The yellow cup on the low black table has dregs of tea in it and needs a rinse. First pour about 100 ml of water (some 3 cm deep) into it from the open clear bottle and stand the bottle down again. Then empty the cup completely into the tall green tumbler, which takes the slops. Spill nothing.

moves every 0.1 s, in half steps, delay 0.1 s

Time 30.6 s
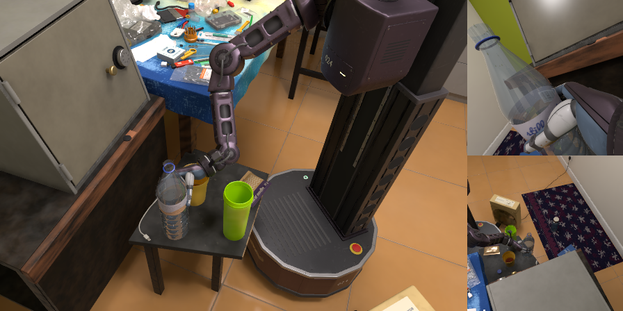C547 R470713398471536411405499531075t512494605i517582605m504582605r489583602l477580590e503649472

hold
hold
hold
hold
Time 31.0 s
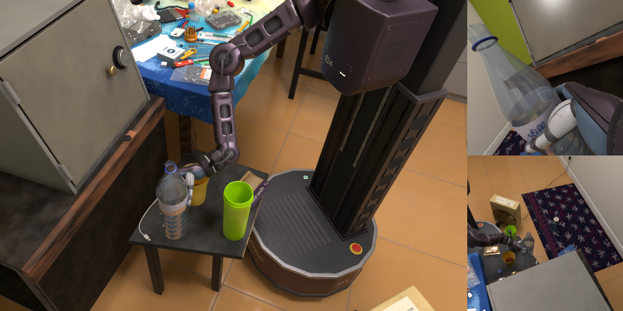C547 R470713398471536411405499531074t511494604i517581605m504581606r489582602l477580590e503649472

hold
Rr501497501
hold
hold
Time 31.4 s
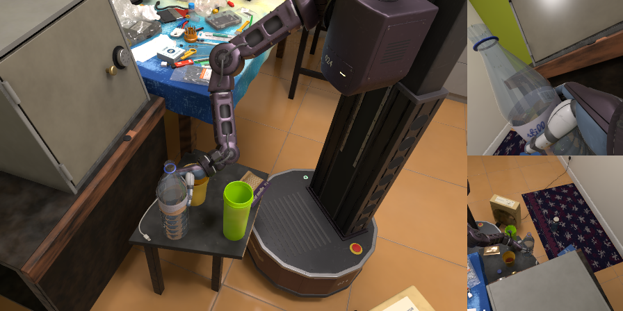C547 R470713398471536411405499531074t511494604i517581605m504581606r489582602l477580590e503649472

Ri500492501r500498500
hold
hold
hold
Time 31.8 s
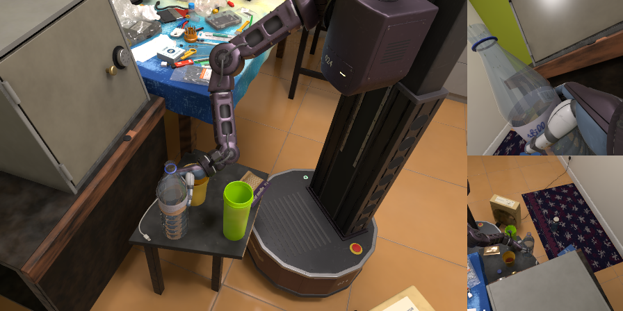C547 R470713398471536411405499531074t511494604i517581605m504581606r489582602l477580590e503649472

hold
hold
hold
hold
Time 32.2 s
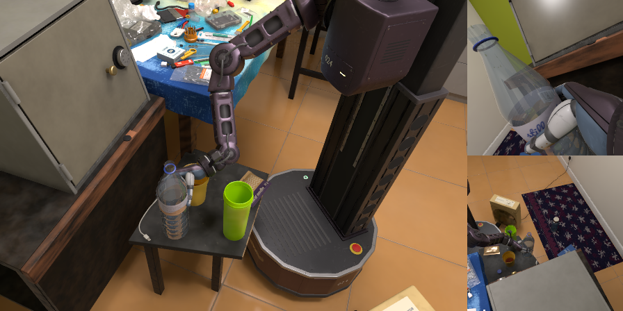C547 R470713398471536411405499531074t511494604i517581605m504581606r489582602l477580590e503649472

hold
hold
hold
hold
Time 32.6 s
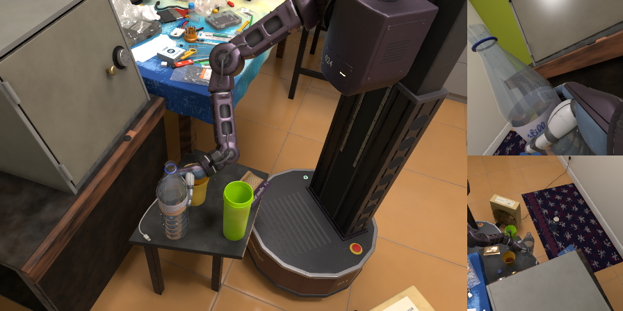C547 R470713398471536411405499531074t511494604i517581605m504581606r489582602l477580590e503649472

hold
hold
hold
hold
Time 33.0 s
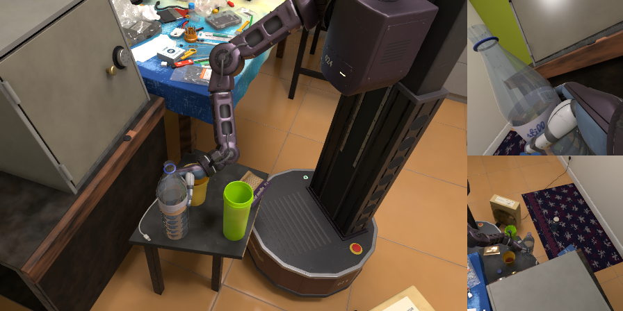C547 R470713398471536411405499531074t511494604i517581605m504581606r489582602l477580590e503649472

Rt501516503m500490499r501497501
hold
hold
Rt501517503i500493501r501499500
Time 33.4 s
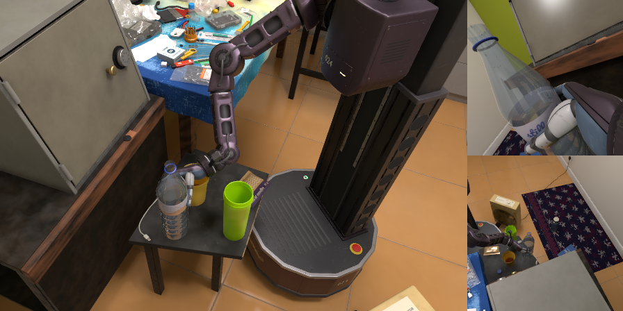C547 R470713398471536411405499531075t511493604i517581605m504581605r489582602l477580590e503649472

hold
hold
hold
hold
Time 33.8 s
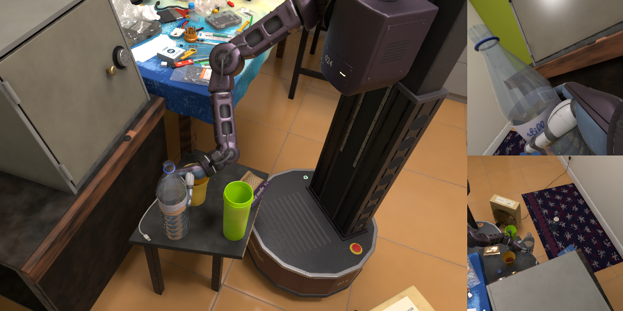C547 R470713398471536411405499531075t511494604i517581605m504581605r490583602l477580590e503649472

hold
hold
hold
hold
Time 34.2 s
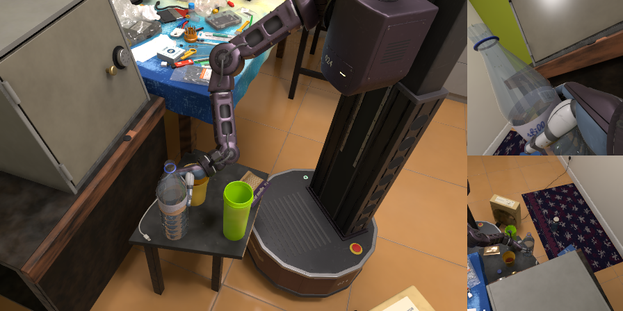C547 R470713398471536411405499531075t511494604i517582605m504582605r490583602l477580590e503649472

hold
hold
hold
hold
